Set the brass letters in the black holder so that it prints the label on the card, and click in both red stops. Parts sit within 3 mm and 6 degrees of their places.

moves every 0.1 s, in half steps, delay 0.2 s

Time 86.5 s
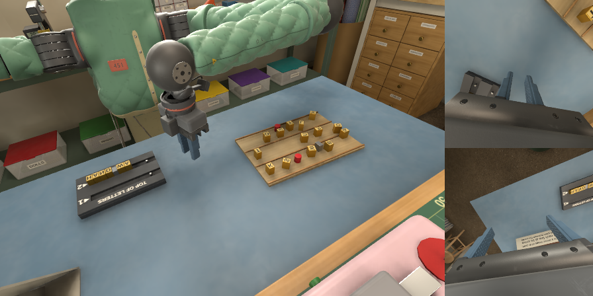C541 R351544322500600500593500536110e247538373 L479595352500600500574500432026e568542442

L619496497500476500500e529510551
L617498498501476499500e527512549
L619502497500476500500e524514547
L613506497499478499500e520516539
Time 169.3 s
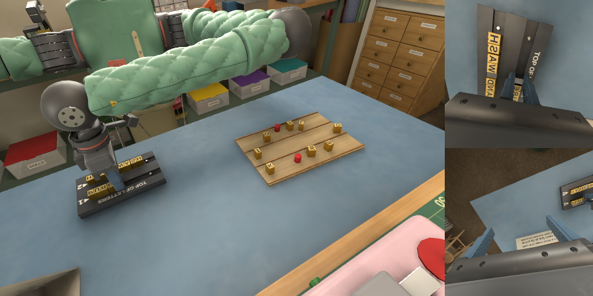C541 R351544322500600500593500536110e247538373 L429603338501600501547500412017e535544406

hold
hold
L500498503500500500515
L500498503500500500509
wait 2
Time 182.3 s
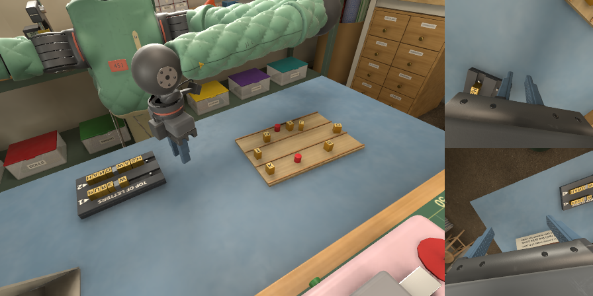C541 R351544323500600500593500536110e247538373 L473595352500600501569500428026e565541439

L619498536501478499500e549512585
L619496536499478499500e543512585
L620496535499476499500e539514583
L620496535500476500500e533516580
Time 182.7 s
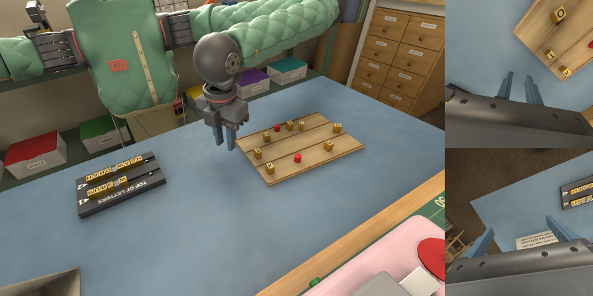C541 R352544322500600500593500536110e247538373 L500595360500600500581500441026e577543460

L620496535500476500500e529514579
L619496536501478499500
L619496536501478499500
L619498536500476500500
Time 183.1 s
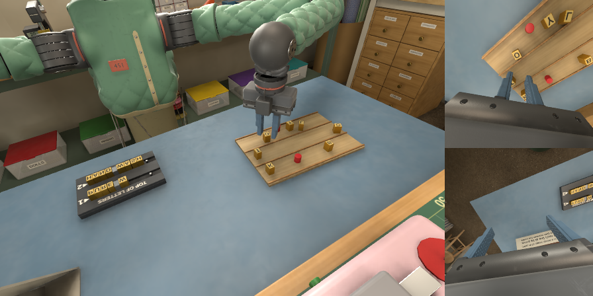C541 R352544322500600500593500536110e247538373 L523594367500600500590500455026e583546475

L622500536499476499500e513512564
L618502535500478497500e510508558
L609502532501478499500e507512547
L599508531500480500500e506514542
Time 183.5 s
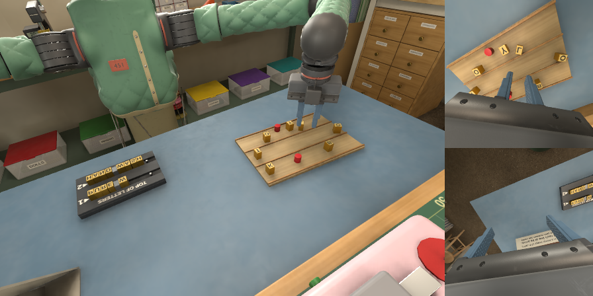C541 R352544323500600500593500536110e247538373 L553595376500600501597500474026e587549497

L575510524499486499500e503510525
L552510518500490497500
L527506510501494499500
L510502504500498500500
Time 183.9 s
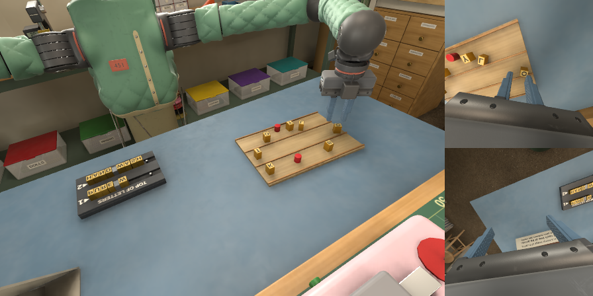C541 R352544323500600500593500536110e247538373 L571597381500600501599500486026e588552506

L500500500
hold
hold
hold
hold
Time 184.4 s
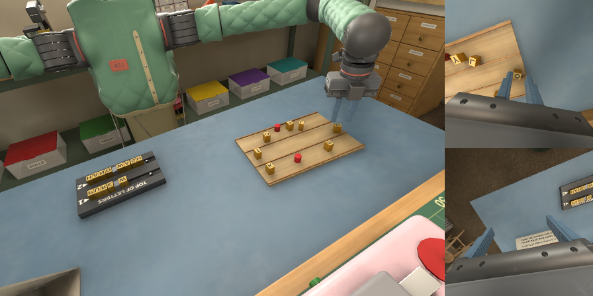C541 R352544323500600500593500536110e247538373 L572598381500600501599500487026e588552506

hold
L496496501
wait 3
L497500503
L497506503500498500500
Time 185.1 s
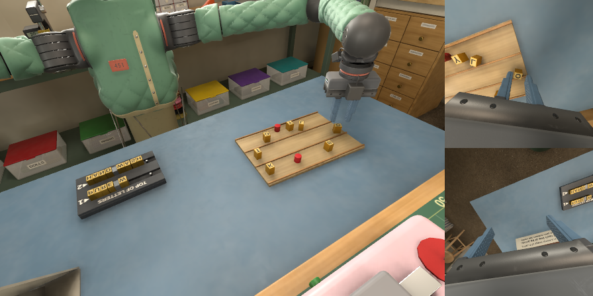C541 R352544323500600500593500536110e247538373 L572598381500600501599500487026e588552506

L499514501
L499520501
L499520501
L499518501
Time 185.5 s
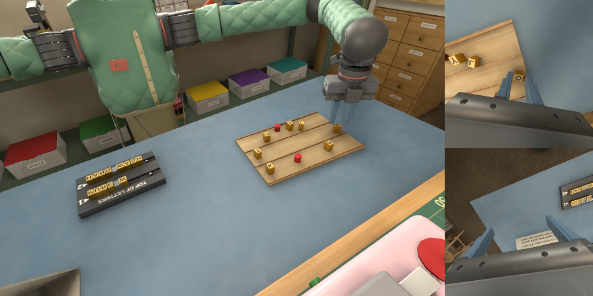C541 R352544323500600500593500536110e247538373 L572601381500600501599500487026e588553506

L499512501
L499504501500500500484
hold
L499498501
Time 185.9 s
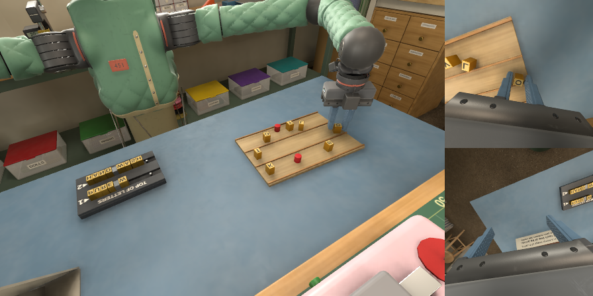C541 R352544323500600500593500536110e247538373 L572605381500600501599500487026e588554506

hold
L499496501
L499486501500500500493
L499472501
L499458501
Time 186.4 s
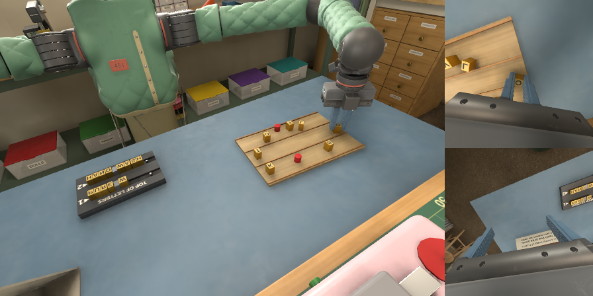C541 R352544323500600500593500536110e247538373 L572605381500600501599500487017e588554506

L494452500
L479456496500504500500e497482477
L459468490500508500500
L428480482500514500500
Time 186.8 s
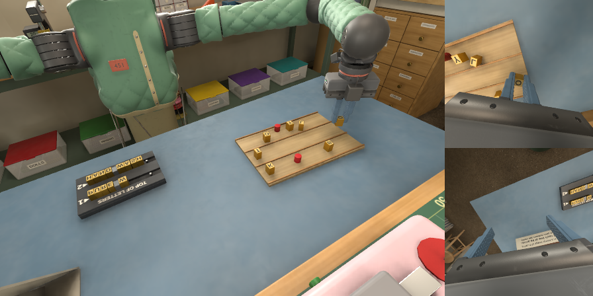C541 R352544323500600500593500536110e247538373 L571596381500600501599500487017e588552505

L404494475500520500500
L387498470500524500500e491490432
L382498468500524500500e488486427
L378496470500524500500e484488417
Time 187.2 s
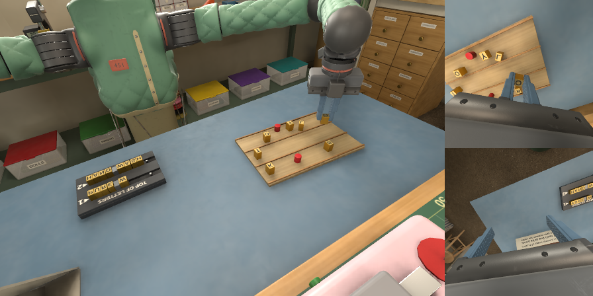C541 R352544323500600500593500536110e247538373 L554593376501600501597500475017e587549495

L378498470500524500500e481490414
L381498470500524503500e477486412
L381498470500524503500
L380498468499524501500
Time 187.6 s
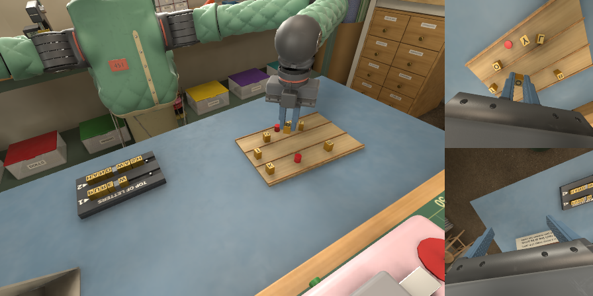C541 R352544322500600500593500536110e247538373 L527594368501600501590499457017e583546478

L381498470500524500500e463492401
L382498471500524500500e457488401
L381498470499524501500e451494398
L384498470499524501500e447498400
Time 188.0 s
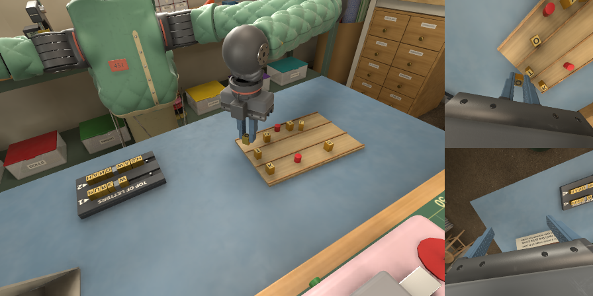C541 R352544322500600500593500536110e247538373 L504594362501600501582500443017e578544463

L381498470500524503500e441496400
L385498471500524503500e437496404
L384498470499524501500e430498403
L382498471500524500500e427502406
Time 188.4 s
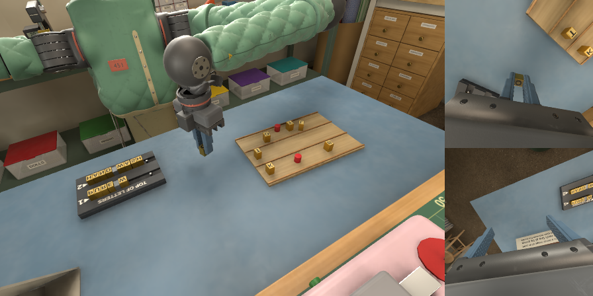C541 R351544322500600500593500536110e247538373 L474594353500600501569501427017e564541437

L384500472500524500500e422502409
L397502474499520501500e426502421
L412504478499518501500
L436504485499514501500
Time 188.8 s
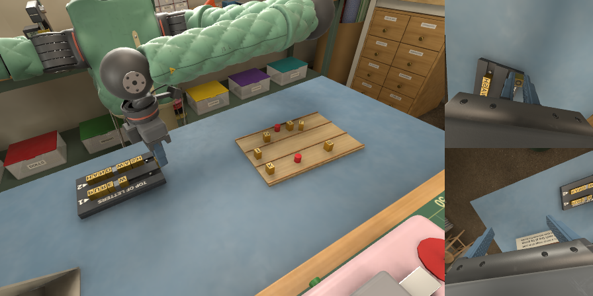C541 R351544322500600500593500536110e247538373 L449595346501600502554501416017e548539418

L460504492499508501500
L483502497
L494498500500502500500
hold
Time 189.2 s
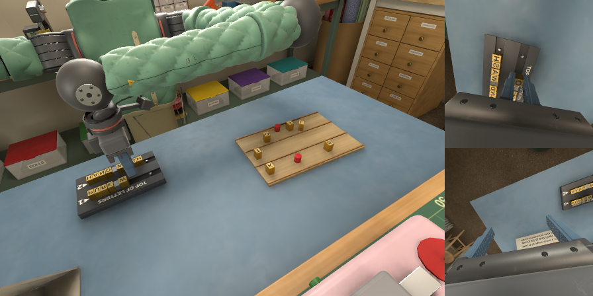C541 R351544322500600500593500536110e247538373 L436596342500600501547501412017e541541411

hold
hold
hold
hold
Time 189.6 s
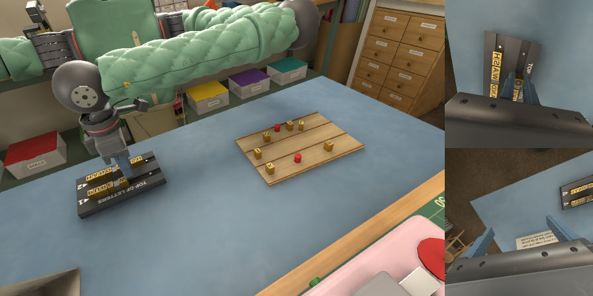C541 R351544322500600500593500536110e247538373 L436596342501600501546501411017e541540411

hold
L503498503
L504498504
hold
L503496503
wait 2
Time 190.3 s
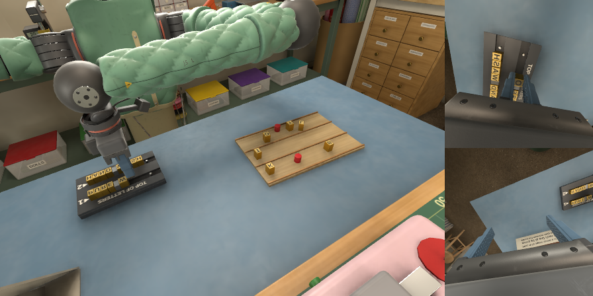C541 R351544322500600500593500536110e247538373 L436596342501600501546501411017e541541411

L501502501
L501508501500498500500
L500516503
L500518503
L500518503
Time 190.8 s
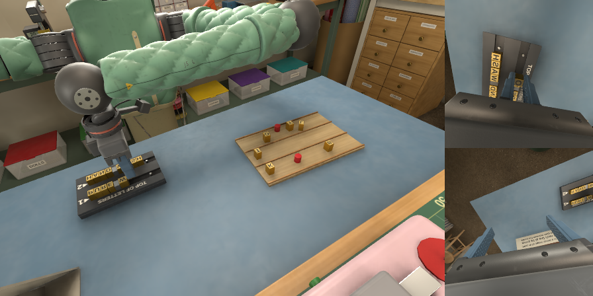C541 R351544322500600500593500536110e247538373 L436598342501600501547501412017e541542411

L501514501
L501510501
L500506503
L499502501497500500500
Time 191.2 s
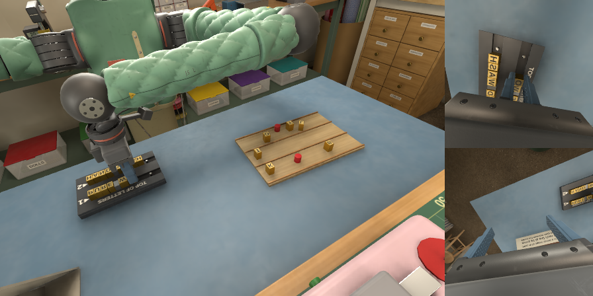C541 R351544322500600500593500536110e247538373 L436602342501600502547501412017e541544411

L499500501
hold
hold
L500498503501500501515
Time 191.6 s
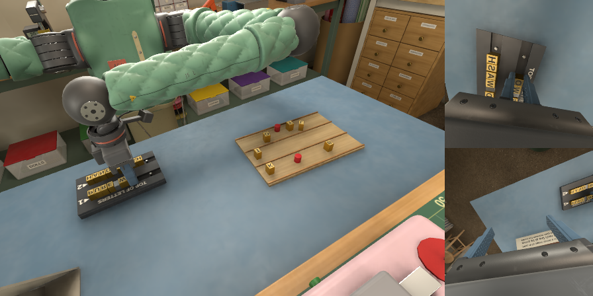C541 R351544322500600500593500536110e247538373 L436603342501600500547500412017e541545411

L500498503501500501509
L501498501500500500500
L501498501
L500492503e496498496
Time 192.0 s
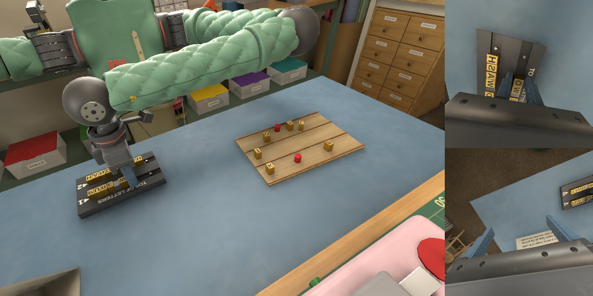C541 R351544322500600500593500536110e247538373 L436604342501600501547501412026e541545411

L500484503e491492494
L503474503
L504468504
L521464510500502500500
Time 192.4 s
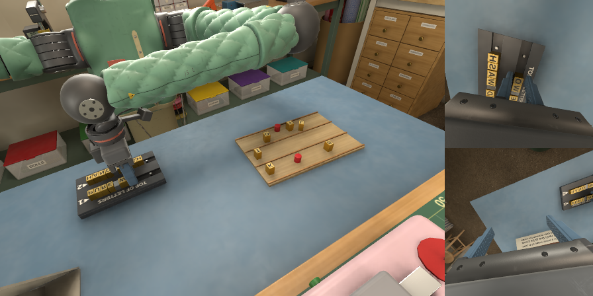C541 R351544322500600500593500536110e247538373 L436601342501600501547500412026e541542411

L545470520500504500500
L574480531500506500500
L598490538500508500500e564506563
L613496545500510500500e574510579
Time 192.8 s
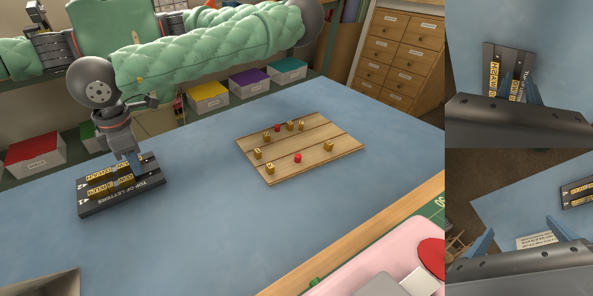C541 R351544322500600500593500536110e247538373 L445595346501600501545500410026e549541418

L619496547500510500500e577518587
L620498549500510500500e571520590
L622496547500510500500e564514594
L618496546501512499500e559514594
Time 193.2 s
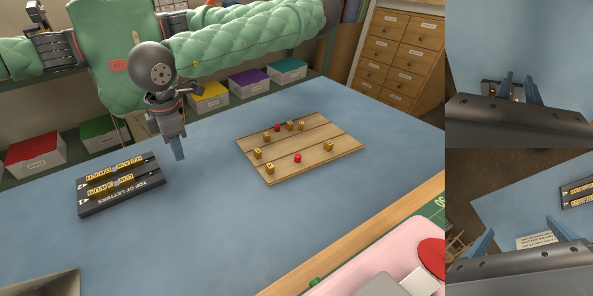C541 R352544323500600500593500536110e247538373 L471595356500600500538500407026e566543439

L620496546501510499500e554518596
L619498547501510501500e549522596
L619502547501510501500e542522595
L615506546501510499500e536520592
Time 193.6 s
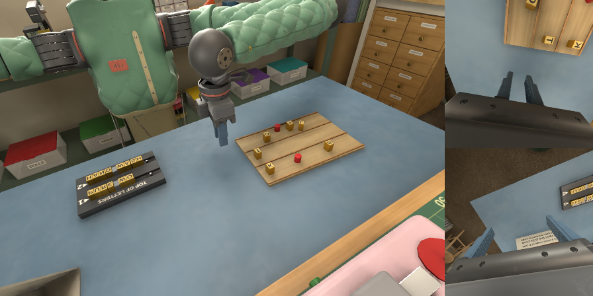C541 R351544322500600500593500536110e247538373 L497594366500600501530501405026e578546462

L596508539500508497500
L575510529499506499500
L552512521500504500500
L530508513
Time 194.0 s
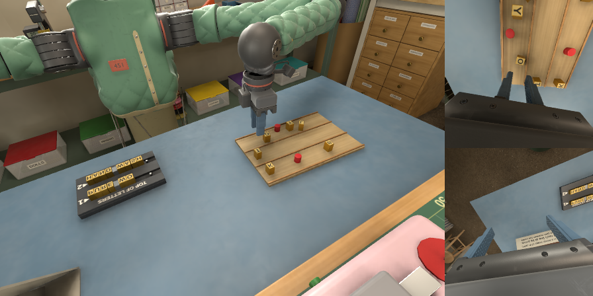C541 R352544323500600500593500536110e247538373 L519597374500600500523500403026e585550482

L513504507500502500500
L503500503
hold
hold
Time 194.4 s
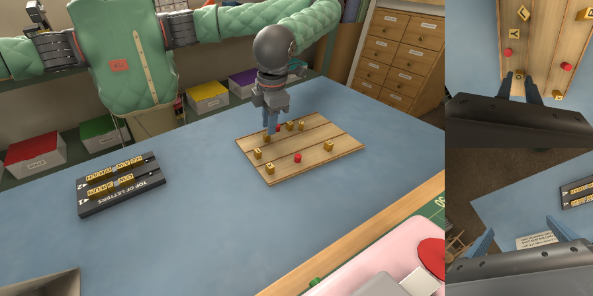C541 R352544322500600500593500536110e247538373 L523598376500600501522501402026e586551485

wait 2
L499498501
L497498500
hold
L500498503
hold
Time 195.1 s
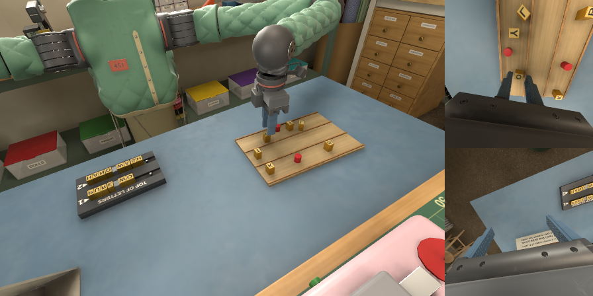C541 R352544322500600500593500536110e247538373 L523598376500600501522501402026e586551485

hold
L500502503
L501506501
L501514501
L500518503
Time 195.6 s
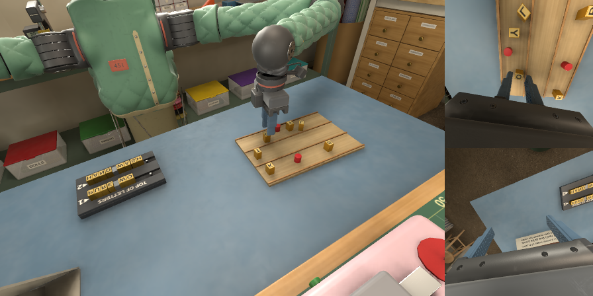C541 R352544322500600500593500536110e247538373 L523599376500600501522501402026e586552485

L500520503
L500518503
L499512501
L499504501500500500484e497496489
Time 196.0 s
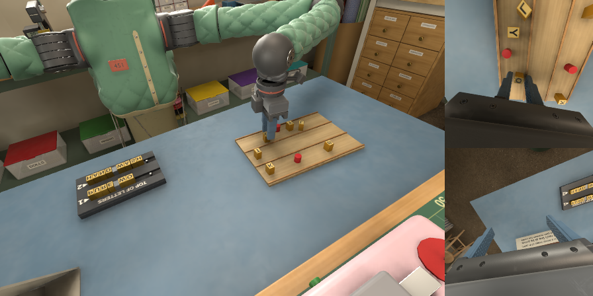C541 R352544322500600500593500536110e247538373 L523604376500600501522501402026e586554485

hold
hold
hold
L501494501
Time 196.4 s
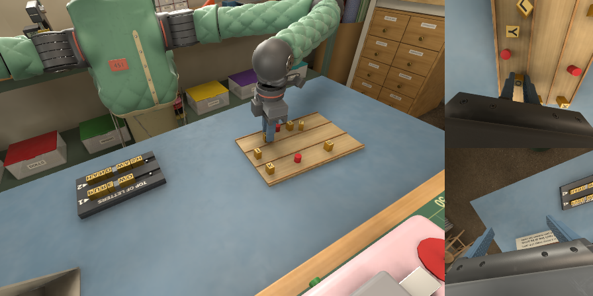C541 R352544322500600500593500536110e247538373 L523605376500600501522501402017e586553485

L501486501500500500493
L500474503
L499460501
L494452500
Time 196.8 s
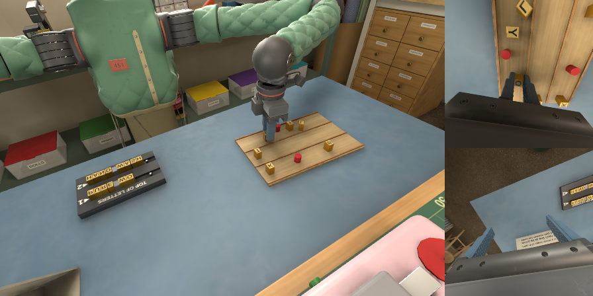C541 R352544322500600500593500536110e247538373 L523602376500600501522501402017e586552485

L480458494500498500500
L462468487500496500500
L432482475500494500500e480482432
L404492464500492500500
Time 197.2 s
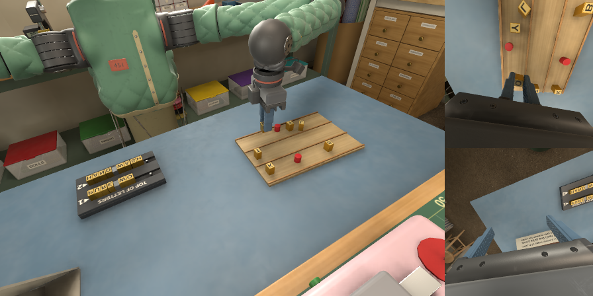C541 R352544323500600500593500536110e247538373 L518594374500600501523501403017e585549481

L388498460500490500500
L380500460500488500500e454488387
L381498458500490500500e448488387
L381496458499490501500e443490390
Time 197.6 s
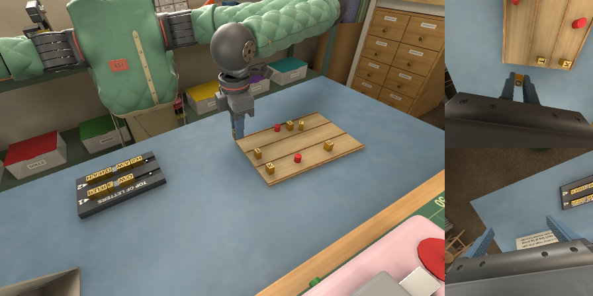C541 R352544322500600500593500536110e247538373 L495594365501600501531501405017e577545460

L382500460499490501500e437492393
L382500460499490501500e430492394
L384500458499490501500e424492397
L387500461497490500500
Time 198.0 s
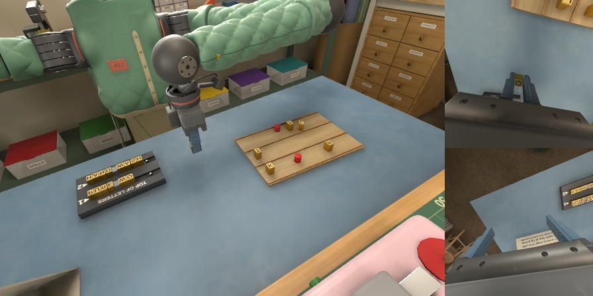C541 R351544322500600500593500536110e247538373 L468594355501600501538501408017e564542436

L398502464499490499500
L409504469500492500500
L439504479499494501500
L463504489e469506469
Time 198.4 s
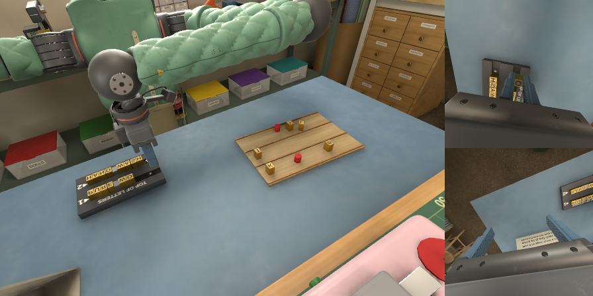C541 R351544322500600500593500536110e247538373 L445595346501600502545501411017e548541418

L482502496499498501500e483502483
hold
hold
hold
